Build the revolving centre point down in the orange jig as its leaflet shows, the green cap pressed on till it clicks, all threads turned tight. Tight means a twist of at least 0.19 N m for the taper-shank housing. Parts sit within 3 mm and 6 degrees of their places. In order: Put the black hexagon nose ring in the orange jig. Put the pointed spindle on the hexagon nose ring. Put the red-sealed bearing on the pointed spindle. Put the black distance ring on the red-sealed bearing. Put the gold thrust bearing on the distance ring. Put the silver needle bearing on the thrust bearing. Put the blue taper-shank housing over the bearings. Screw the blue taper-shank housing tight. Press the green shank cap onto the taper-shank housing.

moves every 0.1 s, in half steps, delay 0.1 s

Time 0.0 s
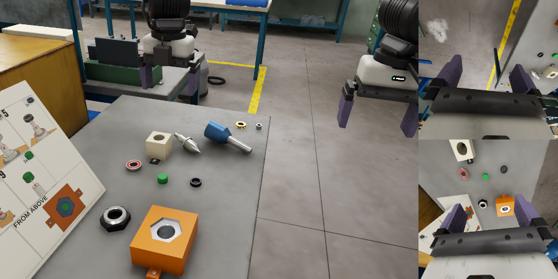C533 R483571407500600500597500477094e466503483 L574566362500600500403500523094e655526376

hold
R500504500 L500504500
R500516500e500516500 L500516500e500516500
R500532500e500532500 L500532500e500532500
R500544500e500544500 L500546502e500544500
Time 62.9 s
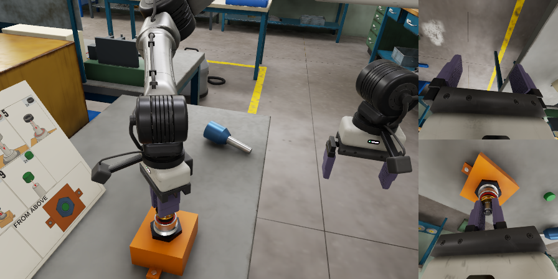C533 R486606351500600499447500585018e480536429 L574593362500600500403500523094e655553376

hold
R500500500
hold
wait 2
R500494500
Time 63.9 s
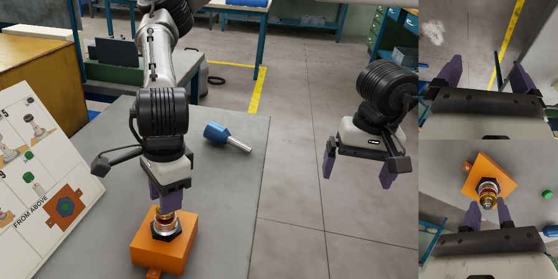C533 R486601351500600499448500585034e479535430 L574593362500600500403500523094e655553376

R516452563495516509540
R522470592494526515540
R527486604493534519540
R528498609493536523540
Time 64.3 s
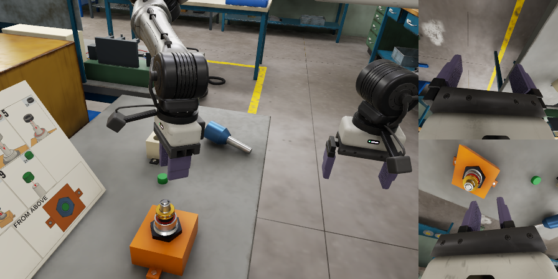C533 R489593365491600496460500592039e471531442 L574593362500600500403500523094e655553376

R530504609493538523539
R530510611495538524500
R528514613497538524500e490498547
R528516613499538524500
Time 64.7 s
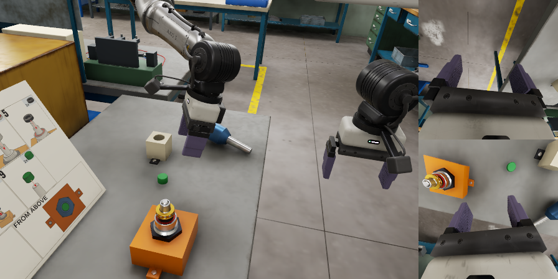C533 R495593388473596496486500599075e466530456 L574593362500600500403500523094e655553376

R526518612501538526500
R528522613503538527500
R528526613505538525500
R530528613505538525500
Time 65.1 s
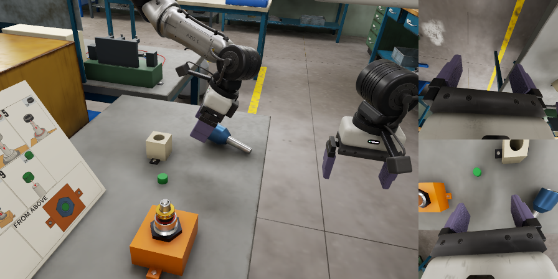C533 R500596408457590504510501600082e466532464 L574593362500600500403500523094e655553376

R528530611507538525500
R530532609509538523500
R529536607511536522500
R526538598510530519500e522532519
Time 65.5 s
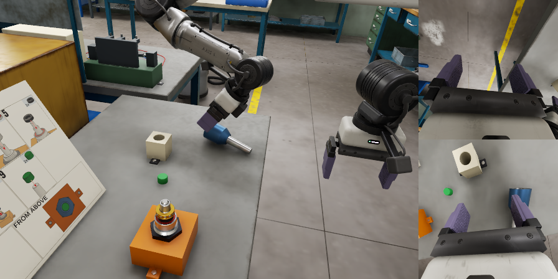C533 R506603434445580523539501592082e470539470 L574593362500600500403500523094e655553376

R523538584508524515500e515522508
R516532561505516509500e510514503
R513528542504508502500
R507518523
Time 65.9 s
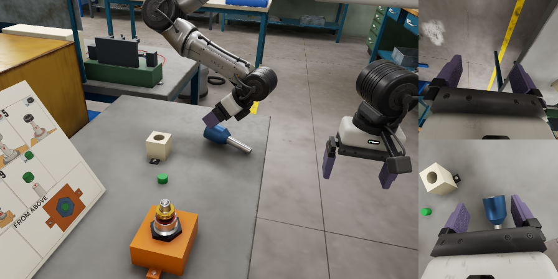C533 R511611450442573535553501585082e473544473 L574593362500600500403500523094e655553376

R503510510
R500504502500500500500
hold
hold
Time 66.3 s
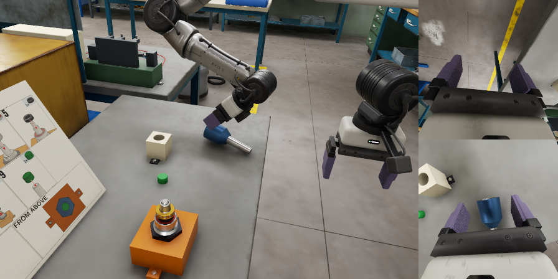C533 R511613452442573536553500585082e474546474 L574593362500600500403500523094e655553376

R498504498
R497512496500498500500
R497528496
R498542498500498500500
R500550500
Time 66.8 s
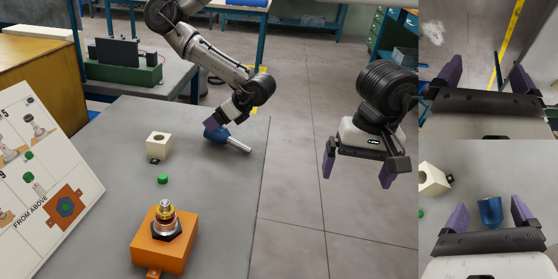C533 R511615451442573536552500585082e474546473 L574593362500600500403500523094e655553376

R500550500
R500544500
R500534500500500500460
R500522500500500500460
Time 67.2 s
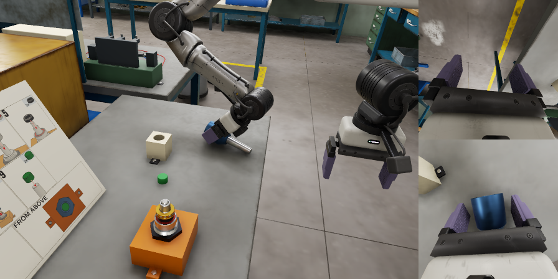C533 R511625451442573535552500585082e478551473 L574593362500600500403500523094e655553376

R500512500500500500460
hold
hold
R500500498500500500460
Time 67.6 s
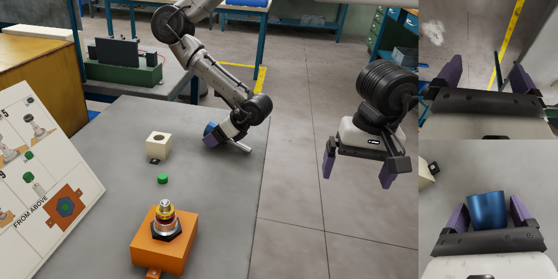C533 R511629451442573536552500585074e479552472 L574593362500600500403500523094e655553376

R500500498500500500460
R500500500500500500460
R500500500500500500490
R500500500500500500490
R500500500498500500490
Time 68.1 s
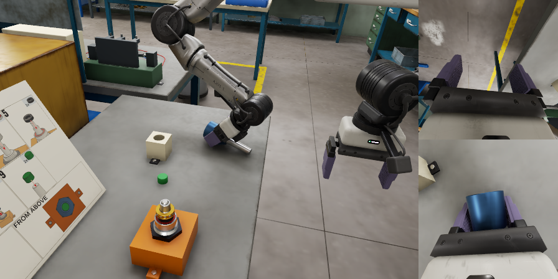C533 R511629451442573536552500585057e479552472 L574593362500600500403500523094e655553376

hold
hold
R500494500500500500500
R500484498
R499460492498500498500
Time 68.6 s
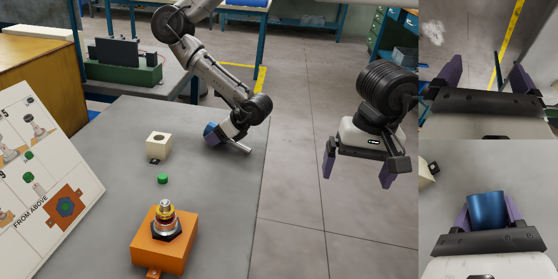C533 R511629451442573535552500585057e479552472 L574593362500600500403500523094e655553376

R494438481497500494500
R491424461490502485500
R488428440485504476500
R485438429480506469500
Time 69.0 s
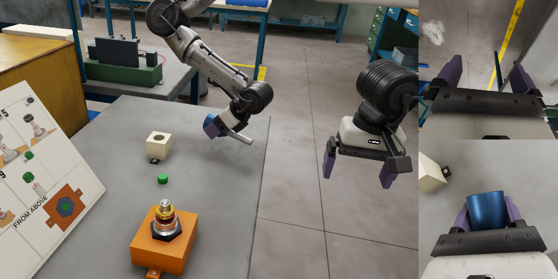C533 R510618448445577533552500585057e474546473 L574593362500600500403500523094e655553376

R485450427478506465500
R485456427476504465500
R485460426476504465500
R484462423476506465500
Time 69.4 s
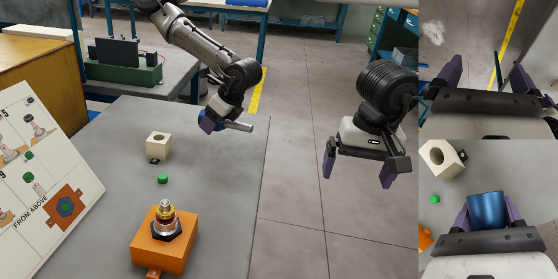C533 R507608433466591523555500583057e467535473 L574593362500600500403500523094e655553376

R484464421474506464500
R482464419474506466500
R482466419474504466500
R483466417474504466500
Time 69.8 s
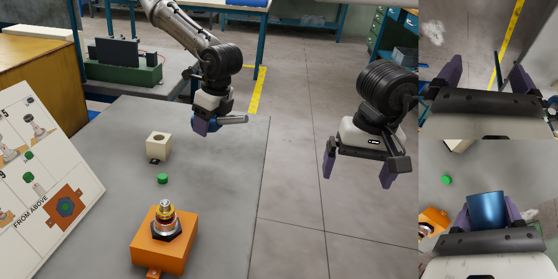C533 R504602418490599508559499581057e463526475 L574593362500600500403500523094e655553376

R483468417474506466500
R483468417474506466500
R481468417472506466500
R479470415472506468500e497492490
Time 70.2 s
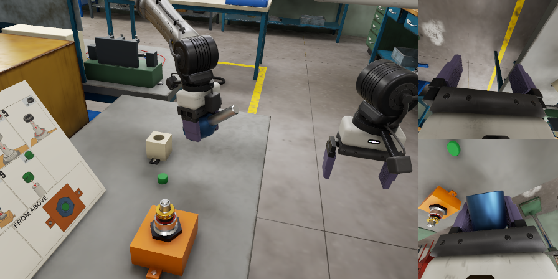C533 R502597403511599493561499579057e461522474 L574593362500600500403500523094e655553376

R479472415472506468500
R479472415472506468500
R479474415470506468500
R479476415470506468500
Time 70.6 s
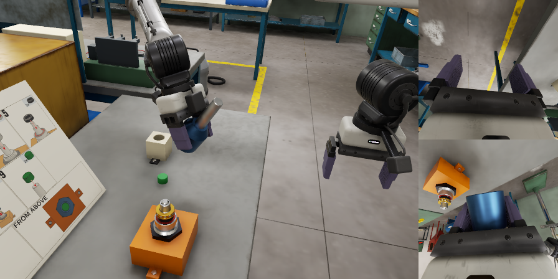C533 R498592384535589472564499577057e461523471 L574593362500600500403500523094e655553376

R477480414472506468500
R477482412472506470500
R477488414472506470500
R477496414473506474500
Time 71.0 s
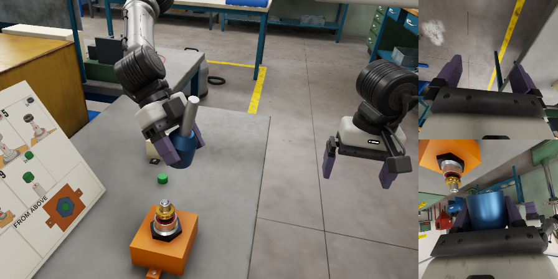C533 R494589367552572455566499575057e465531466 L574593362500600500403500523094e655553376

R476504418479504479500
R480508433486502486500
R486510454493502493500
R491508475496502498500
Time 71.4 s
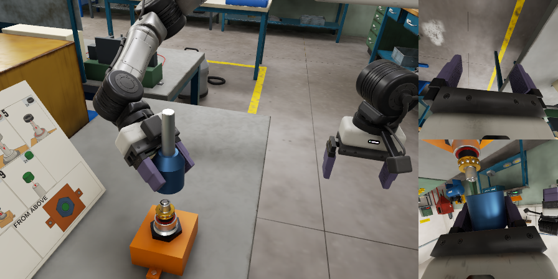C533 R490590351561556444568499574057e473542455 L575593362500600500403500523094e655553376

R493502489
R495498495
hold
hold
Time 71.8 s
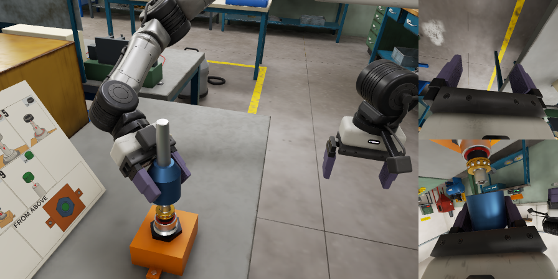C533 R489592348562554443568500573057e476544451 L574593362500600500403500523094e655553376

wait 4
R496492498
hold
hold
hold
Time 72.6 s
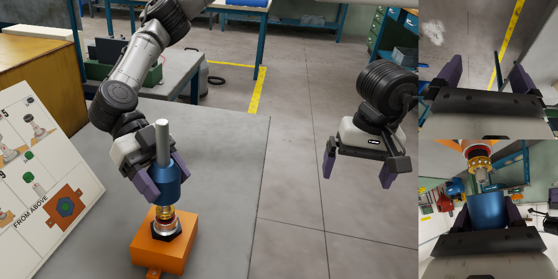C533 R489592348562554443568500573057e476544451 L574593362500600500403500523094e655553376

R498500500
R498506500
R498516500498500498500
R496526499e509510491
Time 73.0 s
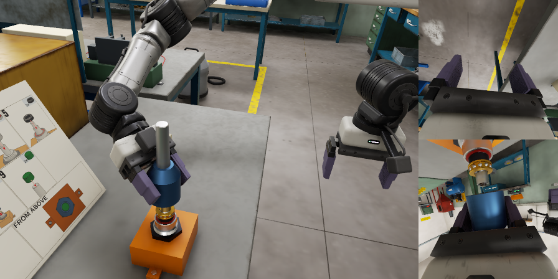C533 R489593348562554443568500573057e476545451 L574593362500600500403500523094e655553376

R496534499e510510485
R498534500
R498532498
R498534500
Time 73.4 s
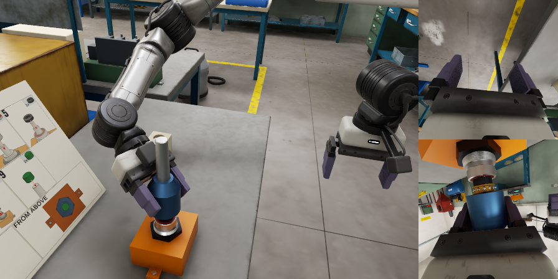C533 R489601348562553442568499573057e479547449 L574593362500600500403500523094e655553376

R498532500
R496530499
R496524498
R498516498
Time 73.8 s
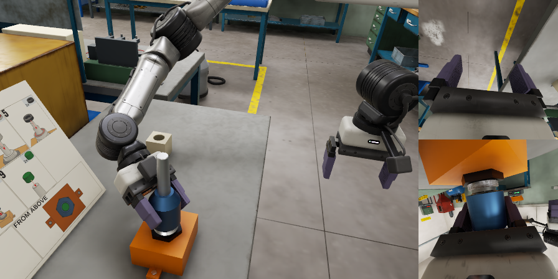C533 R489608348562553442568499573057e483551446 L575593362500600500403500523094e655553376

R498508500
R496500499
hold
hold
R496502499502500500523
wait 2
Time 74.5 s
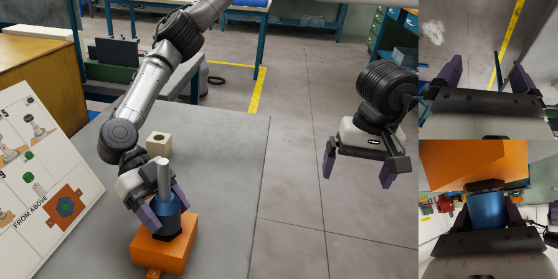C533 R489610348562553442568499573057e485552444 L574593362500600500403500523094e655553376

hold
hold
hold
hold
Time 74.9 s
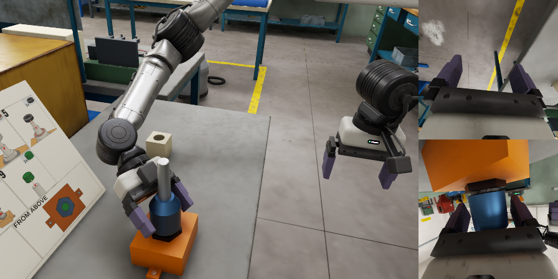C533 R488610347562553443568499573080e485552444 L574593362500600500403500523094e655553376

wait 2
R502502500
R502502502
R502502502
hold
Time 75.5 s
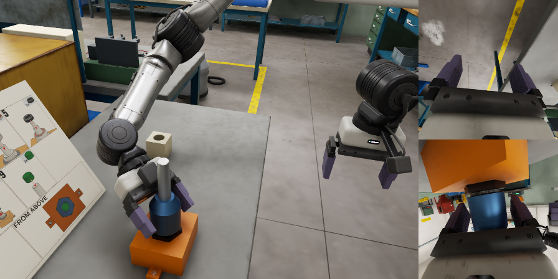C533 R489611348562553443568499573080e485552444 L574593362500600500403500523094e655553376

hold
R498496504
R491492509
R479482519
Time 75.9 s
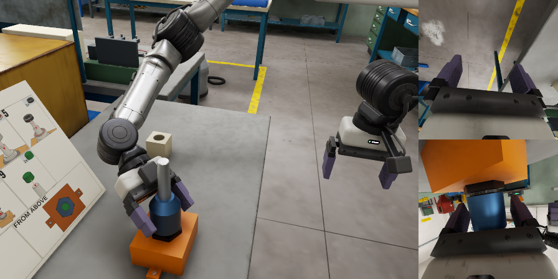C533 R488610348562553443568499573080e484552445 L574593362500600500403500523094e655553376

R470468526500498502500
R464450528507488507500
R465434520514478516500
R471422508519466527500
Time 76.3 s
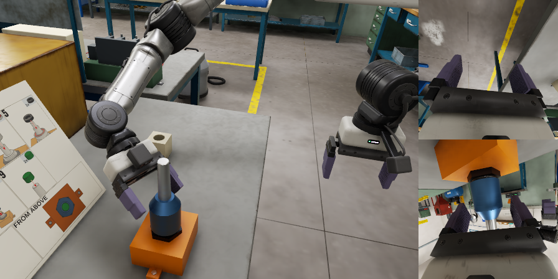C533 R482603353563558448564499577080e479548449 L574594362500600500403500523094e655553376

R475418503522456535500e462424463
R480416497523452539500e472424450
R483414494521454543500e480430449
R489416489514454544500e488438452
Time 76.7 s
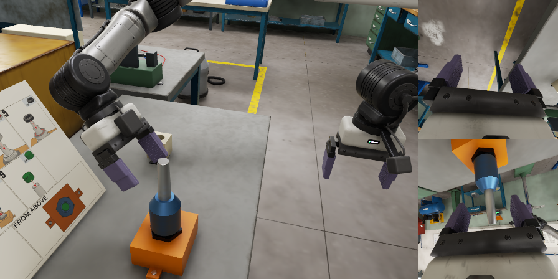C533 R477586354557579476539500592080e471533443 L574593362500600500403500523094e655553376

R496422485512454544464
R510446483509458539500
R526478483505460537500
R535524492501460538500
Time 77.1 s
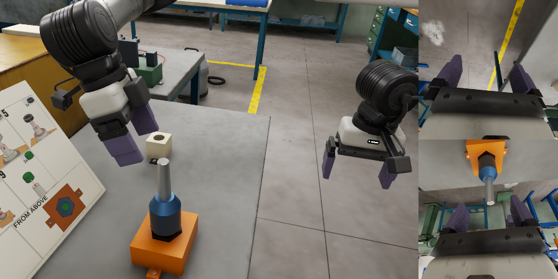C533 R477573351537593496512500599080e470522434 L574593362500600500403500523094e655553376

R536558499497458540500
R528574504495460538500
R522570505494466531500
R512554504495478522500
